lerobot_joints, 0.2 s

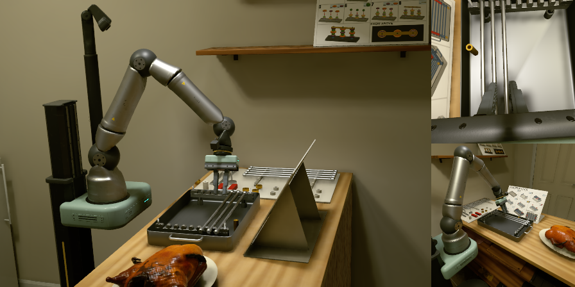R joints -11 22 -5 114 -31 50 114, 500 -41 114, 3 -42 -91, -100 -7 0, 20. Torso joints 497. Base. Camera 1052 -1711 690, -31 92 -23, 95 31 -4
{"j1.pos": -11.0, "j2.pos": 21.9, "j3.pos": -5.0, "j4.pos": 113.6, "j5.pos": -31.2, "j6.pos": 49.8, "j7.pos": 113.8, "grip.pos": 18, "t1.pos": 497.0, "forward.pos": 0.0, "left.pos": 0.0, "turn_left.pos": 0.0}

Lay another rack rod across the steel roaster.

{"j1.pos": -14.3, "j2.pos": 21.8, "j3.pos": -2.7, "j4.pos": 112.2, "j5.pos": -32.1, "j6.pos": 50.3, "j7.pos": 111.6, "grip.pos": 18, "t1.pos": 496.9, "forward.pos": 0.0, "left.pos": 0.0, "turn_left.pos": 0.0}
